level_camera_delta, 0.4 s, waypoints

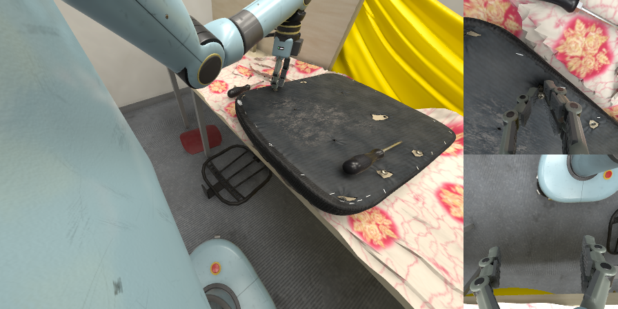R 253 361 -197, 0 100 0, -55 0 83, 104. L 158 277 538, 1 100 -1, 50 0 86, 9. Camera 1104, 0 78 62, 100 0 0

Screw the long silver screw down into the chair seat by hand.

R500500500 L500499500502612500499
